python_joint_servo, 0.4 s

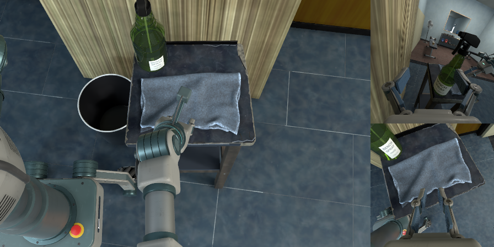R joints 112 11 -107 106 -101 42 33, 457 153 838, 20 53 -83, 93 -36 0, 27. L joints -36 21 76 136 -66 50 -27, 292 486 958, 98 -21 -7, -18 -95 27, 96. Torso joints 221. Camera 464 -155 1717, 0 33 -95, 100 -3 -1
right.servo_j([1.946, 0.194, -1.861, 1.851, -1.771, 0.742, 0.584])
right.gripper.move(0.027)
left.servo_j([-0.629, 0.368, 1.330, 2.372, -1.144, 0.878, -0.477])
left.gripper.move(0.096)
torso.move(0.221)

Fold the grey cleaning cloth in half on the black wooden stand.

right.servo_j([1.813, 0.194, -1.755, 1.527, -1.349, 0.815, -0.249])
left.servo_j([-0.629, 0.367, 1.330, 2.371, -1.143, 0.879, -0.478])
